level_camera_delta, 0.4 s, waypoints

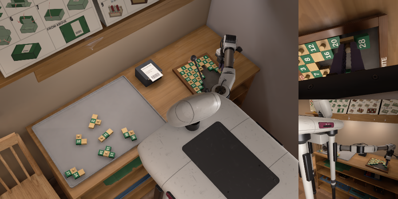R 466 1529 1302, 0 100 0, 53 0 -85, 10. Base. Camera 1593, 2 82 57, 100 -3 0

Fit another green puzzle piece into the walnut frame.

R500518502500501499490
